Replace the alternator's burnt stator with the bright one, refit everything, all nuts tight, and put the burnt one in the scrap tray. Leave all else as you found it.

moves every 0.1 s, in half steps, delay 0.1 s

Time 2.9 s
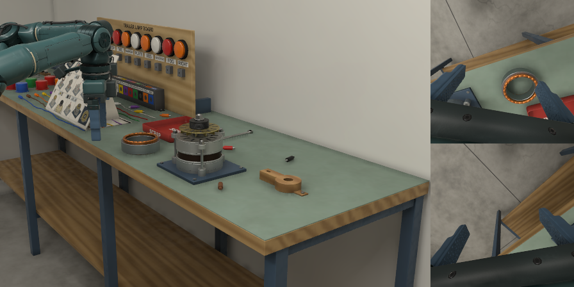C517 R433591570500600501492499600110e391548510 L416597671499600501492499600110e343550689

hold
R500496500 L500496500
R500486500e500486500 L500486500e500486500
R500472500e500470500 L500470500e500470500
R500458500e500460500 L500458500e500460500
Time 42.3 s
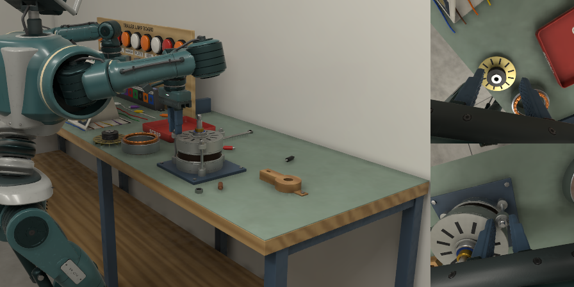C517 R472615655500600500441501581022e496549585 L411603735501600499599499486056e339558754

hold
hold
hold
hold
R501500502500454500500
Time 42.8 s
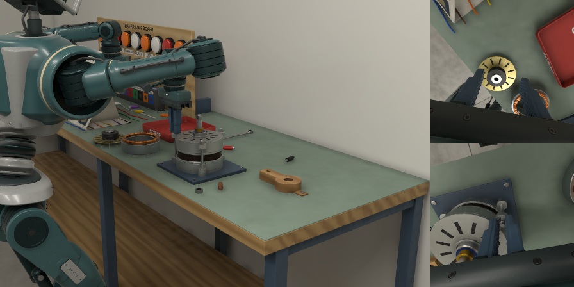C517 R472615655500600500441501581012e496549585 L411603735501600499599499486056e339558754

R501500502500406500500e500500500
R500500500500388500500
R500500500499388498500
R502500499500388500500
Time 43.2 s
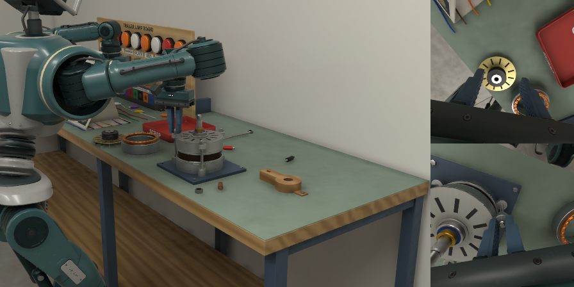C517 R472615655500600500404500529012e496550585 L411603735501600499599499486056e339558754

R502500499500390500500e501504497
R502500499500390500500
R503500501499398498500
R503500501499436498500
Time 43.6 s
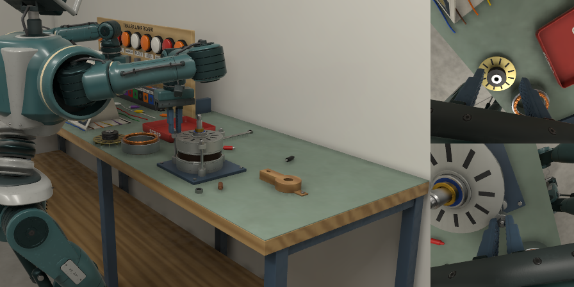C517 R471615655500600499414500449012e496552585 L411603735501600499599499486056e339558754

R503500501500476500500
hold
hold
R503500501501502497510
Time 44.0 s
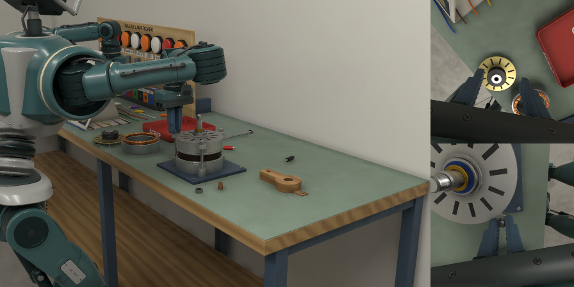C517 R471615655500600499426500433012e497553585 L411603735501600499599499486056e339558754

hold
R502500499500500500500
hold
R502500499
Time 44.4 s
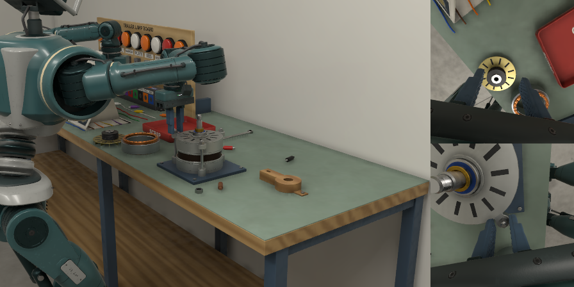C517 R472615655501600500426500433022e497553585 L411603735501600499599499486056e339558754

R513498491
R528496488
R534496505
R533498526
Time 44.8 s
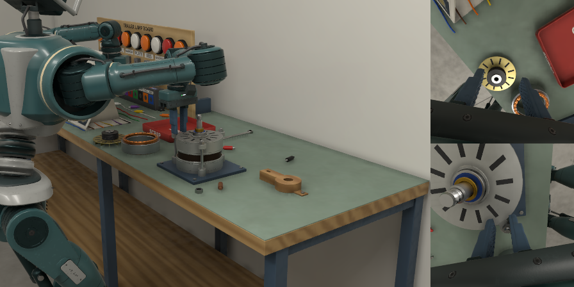C517 R475615653500600499426500433023e497553583 L411603735501600499599499486056e339558754

R510500533e499494530
R484500526e498488528
R471500526e498494532
R467500523
